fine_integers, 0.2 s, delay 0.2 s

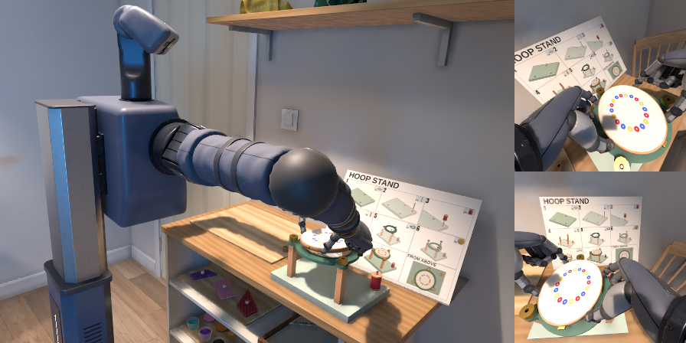R 429 -353 158, 18 54 -82, 95 -31 0, 55, tips 14 -1 125, 14 94 126, 6 44 66, -10 42 59, -22 41 53. L 471 -242 158, -16 -38 -91, -92 39 0, 52, tips 12 -1 124, 14 -93 126, 6 -44 73, -10 -41 64, -21 -39 58. Base. Camera -348 -893 600, 64 72 -26, 76 -65 4
42929,-35325,15791,-21929,-15870,-6813,5493,1356,-78,12524,1434,9408,12644,615,4422,6624,-987,4207,5890,-2165,4099,5333,47142,-24198,15810,15286,-23053,3373,5204,1246,-112,12378,1390,-9275,12565,625,-4359,7303,-953,-4071,6443,-2089,-3928,5837,0,0,0

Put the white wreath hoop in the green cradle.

42944,-35099,15848,-21879,-15891,-6846,5421,1645,-43,12473,1549,9472,12606,615,4423,6829,-979,4109,6067,-2148,3997,5520,47003,-24378,15851,15228,-23058,3397,5080,1474,-166,12399,1499,-9205,12590,627,-4361,7225,-955,-4069,6449,-2142,-3933,5757,0,-2,-1
